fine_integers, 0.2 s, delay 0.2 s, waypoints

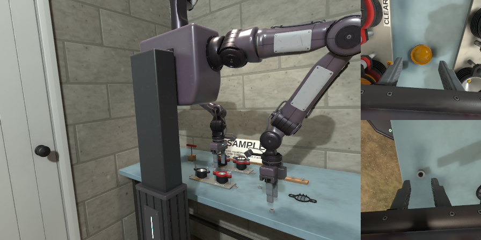R 128 -319 62, 0 0 -100, 100 1 0, 36. L 349 29 61, 0 0 -100, -100 -1 0, 63. Base. Camera -600 -561 439, 74 67 -11, 66 -75 -7
12760,-31866,6243,-22122,-22294,-49,3587,34858,2888,6086,22278,-22089,29,6347,0,0,0

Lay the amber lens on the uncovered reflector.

12788,-31823,6242,-22012,-22453,30,3587,34700,2912,2430,22315,-22095,36,6347,-1,-3,-7
